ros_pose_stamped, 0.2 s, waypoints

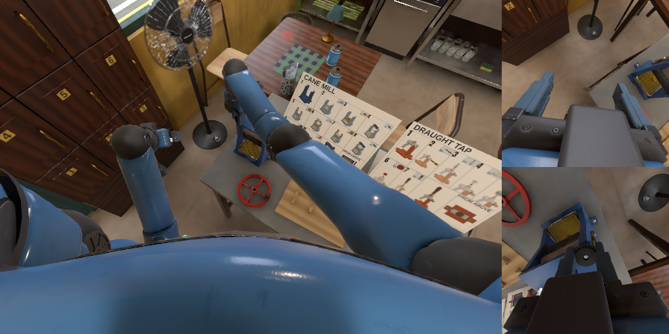R 630 91 1014, 0 0 -100, 74 67 0, 31. L 445 314 1125, 55 15 -82, 26 -97 0, 94. Base. Camera 91 4 1708, 43 3 -90, 7 -100 0
right_pose: {position: {x: 0.6299, y: 0.0915, z: 1.0139}, orientation: {x: -0.404, y: -0.915, z: -0.001, w: 0.003}}
right_gripper: {position: 0.0305}
left_pose: {position: {x: 0.4449, y: 0.3137, z: 1.1247}, orientation: {x: -0.946, y: -0.125, z: -0.297, w: 0.040}}
left_gripper: {position: 0.0940}
base: {forward: 0.0000, left: 0.0000, turn_left: 0.000}

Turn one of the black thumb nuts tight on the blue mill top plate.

right_pose: {position: {x: 0.6302, y: 0.0916, z: 1.0135}, orientation: {x: -0.607, y: -0.795, z: -0.001, w: 0.003}}
right_gripper: {position: 0.0213}
left_pose: {position: {x: 0.4448, y: 0.3137, z: 1.1247}, orientation: {x: -0.946, y: -0.125, z: -0.297, w: 0.040}}
